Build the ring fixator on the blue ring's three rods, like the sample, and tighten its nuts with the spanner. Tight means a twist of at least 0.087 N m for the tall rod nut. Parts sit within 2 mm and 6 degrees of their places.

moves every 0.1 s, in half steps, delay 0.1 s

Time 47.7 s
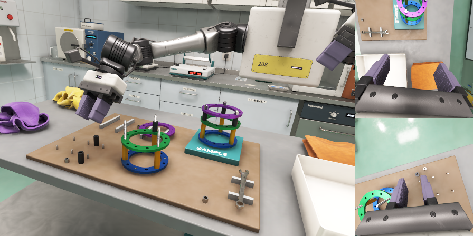C519 R451550372473579445410501544030e465517479 L588507384461589522551501586094e675509369

R487566475
R489552474500500500500
R490532481
hold
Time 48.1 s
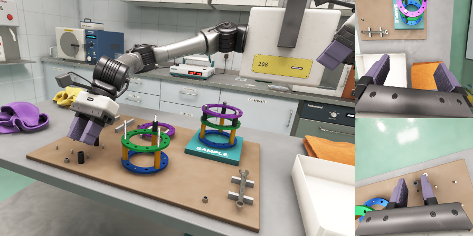C519 R448562367474579445410500544030e468522474 L588506384461589522551501586094e675509369

R499502498
hold
hold
R500518500
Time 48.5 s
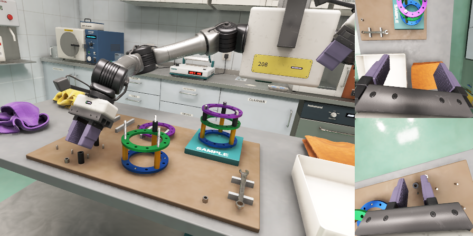C519 R448562367473579445410500544030e468522474 L588507384461589522551501586094e675509369

R500538500
R501542502
R501532502
R500518500
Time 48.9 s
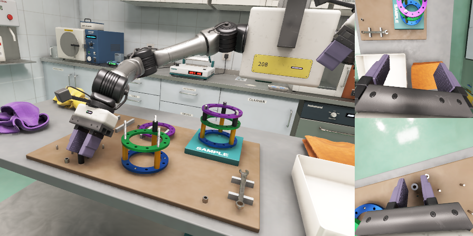C519 R448570367473579445410500544030e469525473 L588507384461589522551501586094e675509369

hold
R498500501
R498500501500500500495
hold
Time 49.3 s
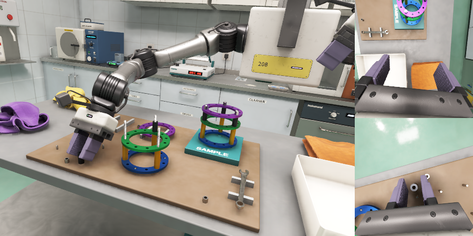C519 R448570367473579445410500544030e469526473 L588507384461589522551501586094e675509369

hold
hold
R500500500500500500495
hold
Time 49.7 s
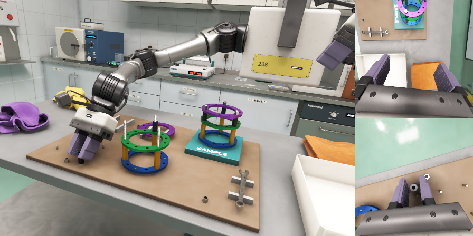C519 R448570367473579445410500544021e469526473 L588507384461589522551501586094e675509369

R500500500500500500495
hold
R500500500500500500495
hold
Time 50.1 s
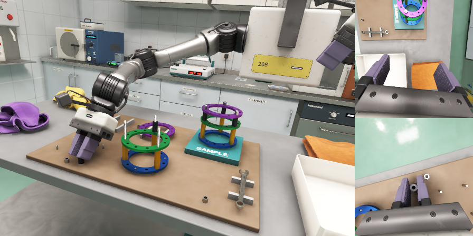C519 R448570367473579445410500544013e469526473 L588507384461589522551501586094e675509369

R500500500500500500496
hold
R500494500
R500466500
R500434500e488470504
R500408500e486458503
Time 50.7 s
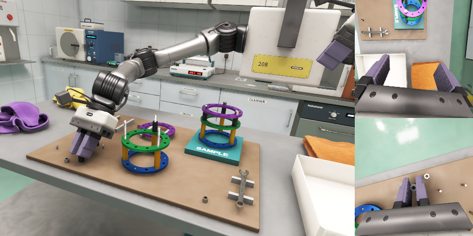C519 R448565367473579445410500544012e468523474 L588507384461589522551501586094e675509369

R504400500
R521416501
R540440499500498500500
R570458500
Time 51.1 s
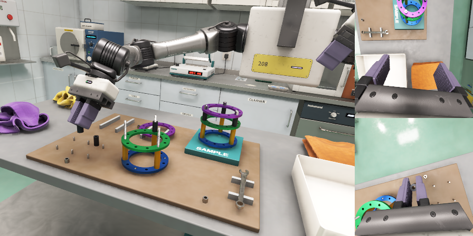C519 R451547367473579445410500544012e466516474 L588507384461589522551501586094e675509370

R594468498500496500500
R606474499
R609476497500496500500
R609474497500496500500
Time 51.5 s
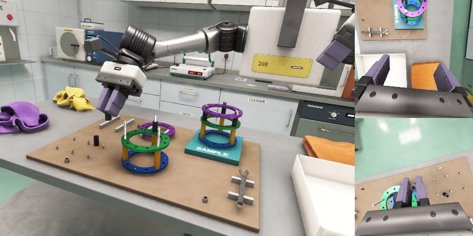C519 R471539367474579444409500542012e467516471 L588507384461589522551501586094e675509369

R606476499
R588486499500498500500e511498469
R567500499500496500500
R538516500
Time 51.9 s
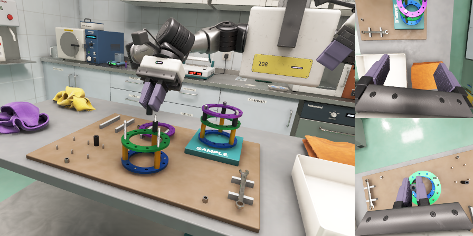C519 R492536367475579443408500540012e469516465 L588507384461589522551501586094e675509369

R516528501
R503524501
R500510500
hold
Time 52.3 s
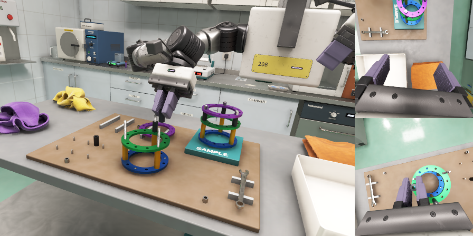C519 R495540367476579443408500539012e470518465 L588507384461589522551501586094e675509369

hold
R496504484
R492506472
R495506478
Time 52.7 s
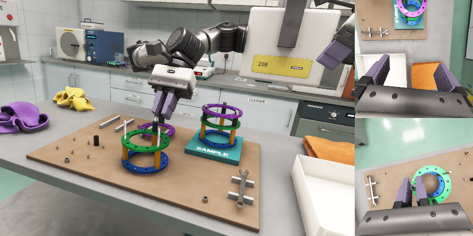C519 R495541365476579443408500539012e471519463 L588507384461589522551501586094e675509369

R498506492
R500510500
R501514502
R500526500
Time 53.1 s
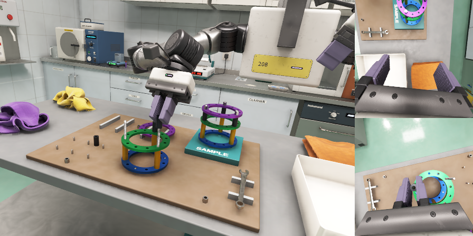C519 R494542363476579443408500539012e472520462 L588507384461589522551501586094e675509369

R500538500
R501544502
R501540502
R500530500
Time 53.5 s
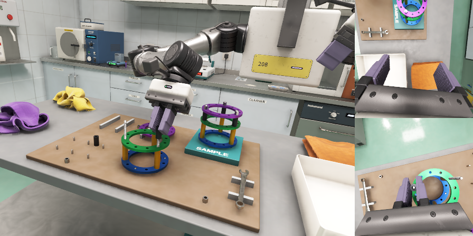C519 R494550363476579443408500539012e472523464 L588507384461589522551501586094e675509369

R499518498
hold
hold
hold
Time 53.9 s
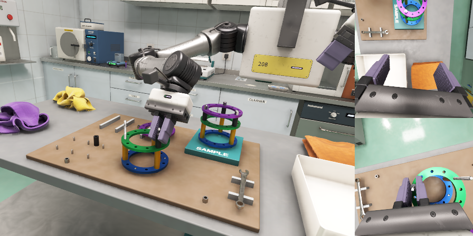C519 R494554363476579443408500539012e473524464 L588507384461589522551501586094e675509369

R500500500502500499517
hold
R500500500500500500500
hold
hold
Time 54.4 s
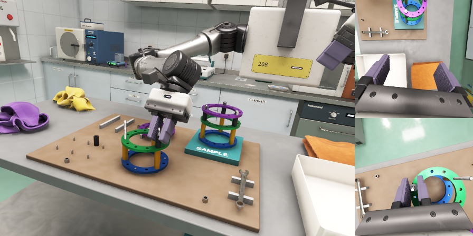C519 R494554363476579443408500539026e473524464 L588507384461589522551501586094e675509369

hold
R503490505
R506470515
R503456523
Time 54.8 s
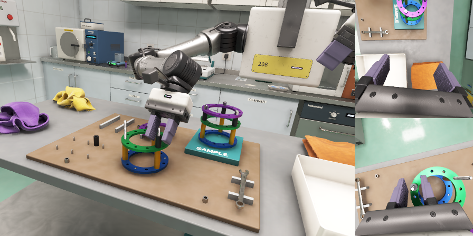C519 R495552364476579444408500539029e472523464 L588507384461589522551501586094e675509369

R496454531
R478468536
R451492539502498499500
R424510540502496499500
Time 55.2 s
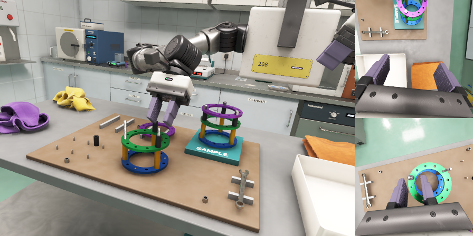C519 R492544371476579443408500539029e468520472 L588506384461589522551501586094e675509369

R408516544502496499500e473478573
R404518546502496499500e476476571
R402518545502496499500e481476567
R403520544502496499500
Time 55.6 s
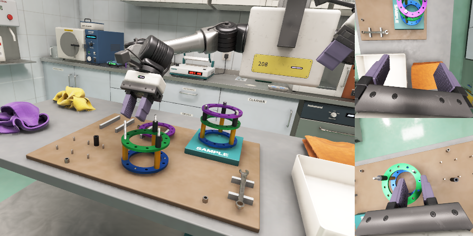C519 R472548380479580444407500536029e463515487 L588507384461589522551501586094e675509369

R403520544502496499500
R417528539
R437542531502498499500
R462550518
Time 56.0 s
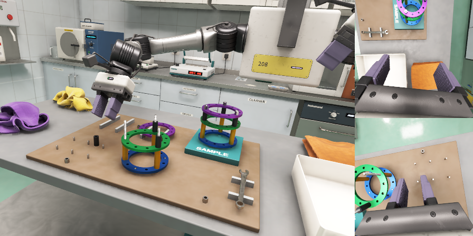C519 R453553389481581444406501534029e461513497 L588507384461589522551501586094e675509369

R485548506
R498536501
R500516500
hold
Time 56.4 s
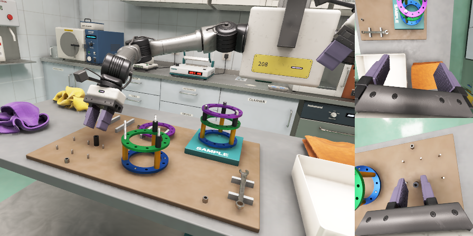C519 R450562390481581445406501533029e462515497 L588507384461589522551501586094e675509369

hold
hold
R500520500
R500538500
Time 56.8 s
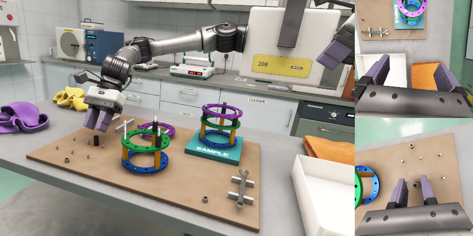C519 R450562390481581444406501533029e462516497 L588507384461589522551501586094e675509369

R501542502
R498532501
R498518501
R500506500
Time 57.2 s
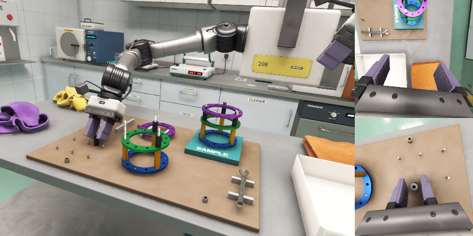C519 R449570390481581445406501533029e462518496 L588507384461589522551501586094e675509369

hold
R500500500501500502495
hold
hold
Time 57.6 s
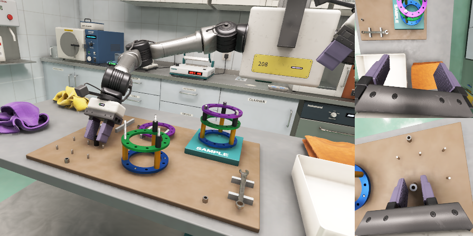C519 R449570390480581445406500533029e462518496 L588507384461589522551501586094e675509369

hold
hold
R500500500499500498495
hold
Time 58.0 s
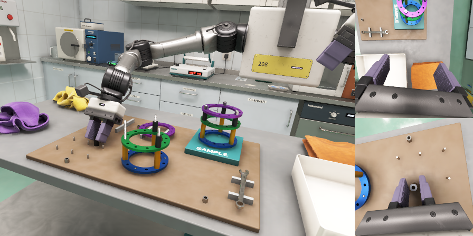C519 R449570390480581445406500533020e462518496 L588507384461589522551501586094e675509369

R500500500500500500495
hold
R500500500500500500496
hold
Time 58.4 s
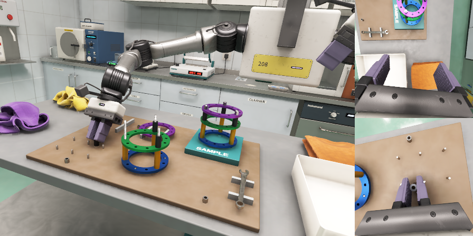C519 R449570390481581445406500533013e462518496 L588507384461589522551501586094e675509369

R500500500500500500497
hold
R500500500500500500497
R500496500500500500497
R504470498500500500497
R510442493500500500497
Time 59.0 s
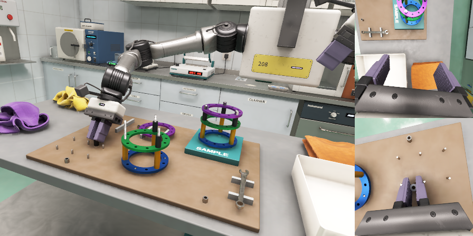C519 R450570390481581445406500533012e462517497 L588507384461589522551501586094e675509369

R526428482500500500497
R545428470500500500497
R562434459500500500497
R572438453500500500497e504494448
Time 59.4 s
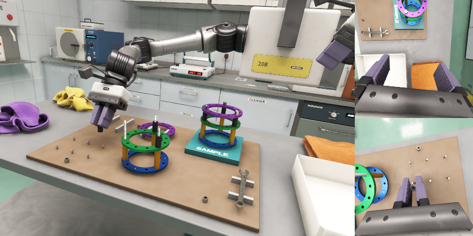C519 R457555386481581445406500533012e462515492 L588507384461589522551501586094e675509369

R572442453500500500497e507494444
R567446456500500500497e510498445
R550460467500500500497e509494452
R534474478500500500497e507496469
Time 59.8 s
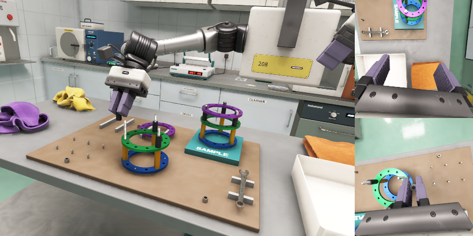C519 R472543376481581445406500533012e464514480 L588506384461589522551501586094e675509369

R515488490500500500497
R505496497500500500497
R502500499500500500497
R502500499500498500497
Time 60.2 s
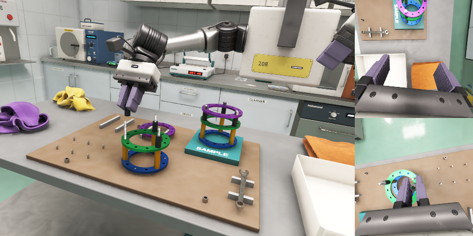C519 R475540374480581445406500533012e464514478 L588507384461589522551501586094e675509369

R500500500500500500497
R498500501500500500497
R500500500500500500497
R500500500500500500497
R498502492500500500497
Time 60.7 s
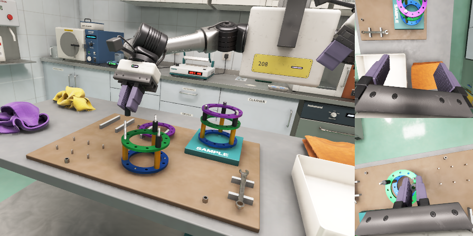C519 R475540374481581445406500533012e464514478 L588507384461589522551501586094e675509369

R496506479500500500497
R496508475498500501497
R497506486498500501497
R499508498500500500497
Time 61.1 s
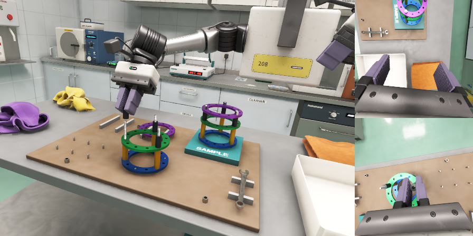C519 R474541370480581444406500533012e465515475 L588506384461589522551501586094e675509370

R499510503500500500497
R500520500500500500497
R500532500500500500497
R500542500500500500497
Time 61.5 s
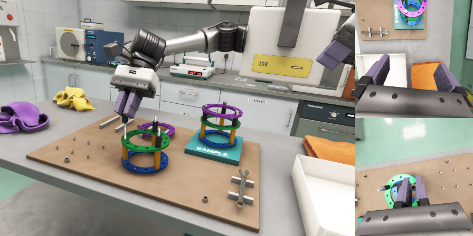C519 R474545370480581444406500533012e466517476 L588506384461589522551501586094e675509369

R500544500500500500497
R500536500500500500497
R500522500500500500497
R500512500500500500497
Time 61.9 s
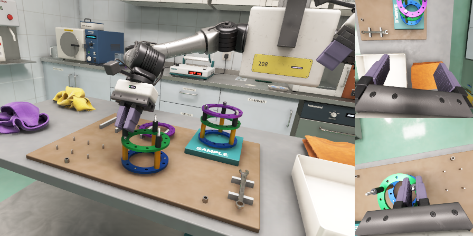C519 R474553370481581444406500533012e466520476 L588507384461589522551501586094e675509369

R500504500500500500497
R500502500500500500505
hold
hold
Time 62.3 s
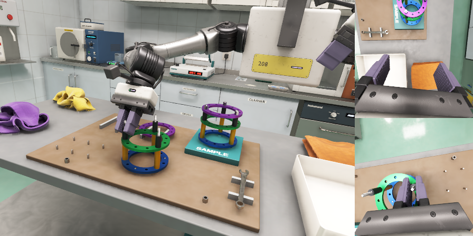C519 R474554370481581444406500533012e466520476 L588507384461589522551501586094e675509369

R500502500500500500520
hold
hold
hold
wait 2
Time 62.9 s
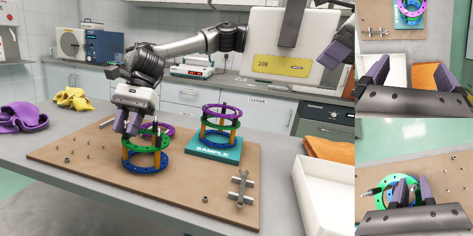C519 R474554370481581444406500533032e467520476 L588507384461589522551501586094e675509369

hold
hold
R501482502502502499500
R503450505502508499500
R508432516504514500500
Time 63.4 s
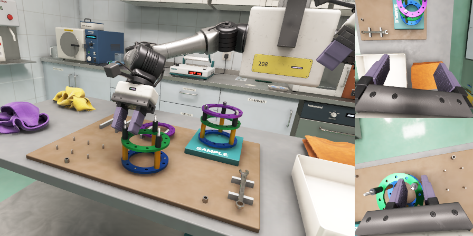C519 R474549371480581445406500535032e466518476 L588507384461589522551501586094e675509369

R519438535506518499500
R535456558507522496500
R551478580507524496500
R559496591509526495500e487490536
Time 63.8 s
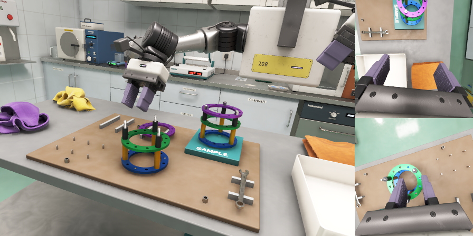C519 R481539382473584453413500549032e464514479 L588506384461589522551501586094e675509369

R561510595508528494500
R557526587508528494500
R549550576508526494500
R536576556508526494500
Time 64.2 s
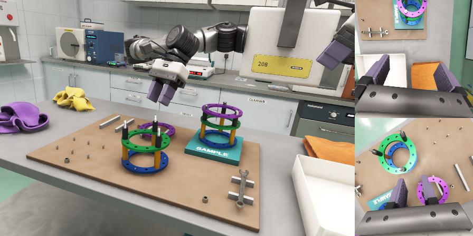C519 R493544401468587463425500566032e463515485 L588506384461589522551501586094e675509369

R521598532506524495500
R510592515504518495500
R504570507503512496500
R499540503501506497500
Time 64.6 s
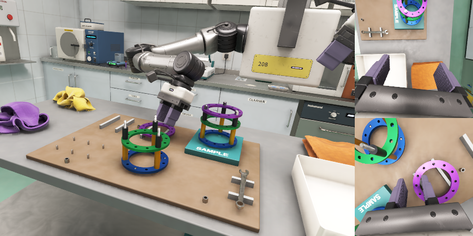C519 R496562406466590471435500576032e465523486 L588506384461589522551501586094e675509369

R500516500502502499500
hold
hold
hold
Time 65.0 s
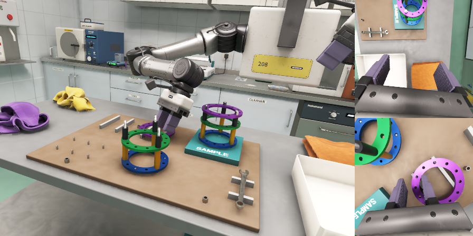C519 R496565406466590472435500576032e465524486 L588506384461589522551501586094e675509369

R500512500
R499522498
R500522500
R500514500
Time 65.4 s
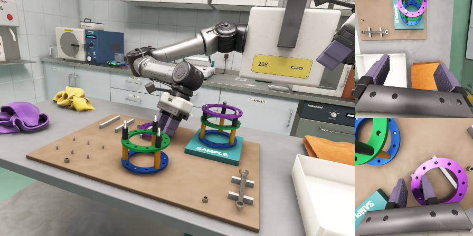C519 R496568405467590472435500576032e466525486 L588507384461589522551501586094e675509369

R500508500
hold
hold
R500500500500500500468
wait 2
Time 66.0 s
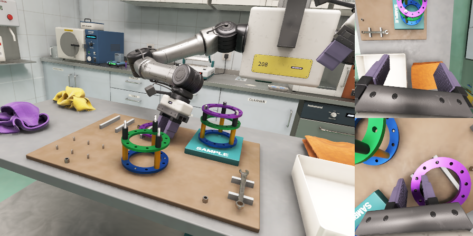C519 R496569405466590472435500576032e466526486 L588507384461589522551501586094e675509369

hold
hold
hold
R500494500
